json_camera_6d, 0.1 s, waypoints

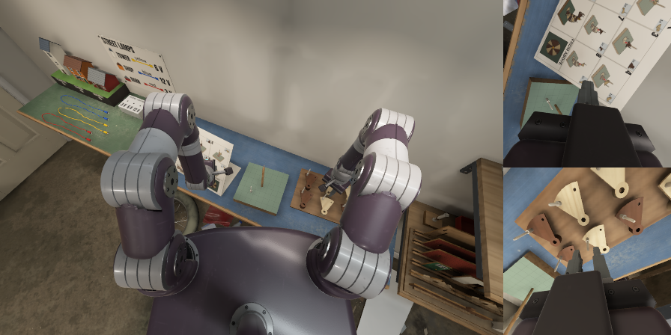R 344 104 951, 0 51 86, 69 62 -37, 24. L -163 2 898, 4 -17 99, 5 -98 -17, 0. Base. Camera 1004, 0 -50 -87
{"right": {"position": [0.344, 0.104, 0.951], "rotation": [0.722, -0.596, 0.351, 0.691, 0.623, -0.366], "gripper": 0.024}, "left": {"position": [-0.163, 0.002, 0.898], "rotation": [-0.998, -0.054, 0.032, 0.048, -0.984, -0.169], "gripper": 0.000}, "base": [0.000, 0.000, 0.000]}

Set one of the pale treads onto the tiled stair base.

{"right": {"position": [0.343, 0.117, 0.967], "rotation": [0.722, -0.596, 0.351, 0.691, 0.623, -0.366], "gripper": 0.024}, "left": {"position": [-0.162, 0.002, 0.899], "rotation": [-0.997, -0.068, 0.031, 0.062, -0.984, -0.166], "gripper": 0.000}, "base": [0.000, -0.001, 0.001]}
